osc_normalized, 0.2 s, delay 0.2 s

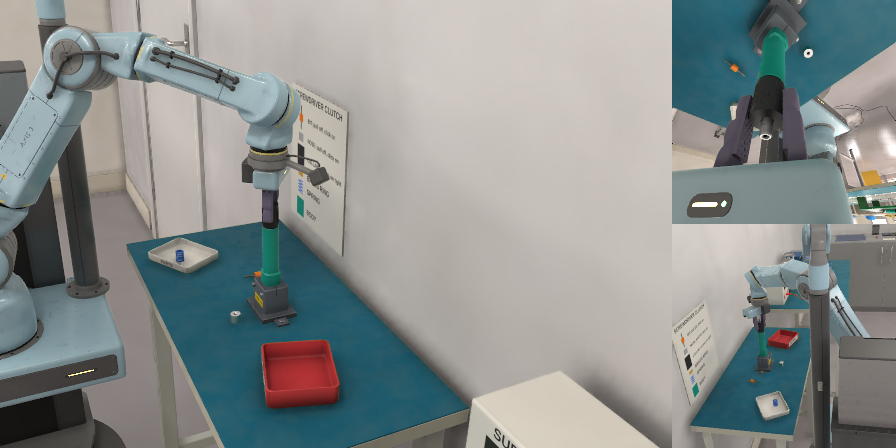R 312 459 199, -1 -1 -100, 82 -57 0, 27. Base. Camera 1323 72 669, -81 42 -41, 44 90 3

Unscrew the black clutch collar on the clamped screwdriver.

[-0.002, 0.031, 0.001, 0.006, -0.005, 0.660, 0.96, 0.000, 0.000, 0.000]
